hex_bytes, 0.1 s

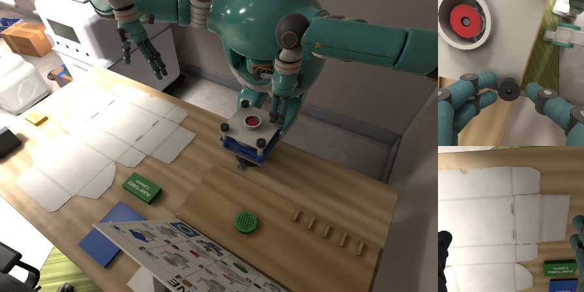R -262 449 709, 0 100 0, 83 0 -56, 126, tips 0 -75 146, 12 74 147, -12 74 147. L 136 517 541, 0 100 0, 36 1 93, 30, tips 0 24 145, 12 -23 146, -12 -23 146. Base. Camera 1406, -5 77 64, 100 7 0

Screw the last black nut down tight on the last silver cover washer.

800800800800800800000800800800800800800800800800804805800802808560C38800800800800800800800800800800800800
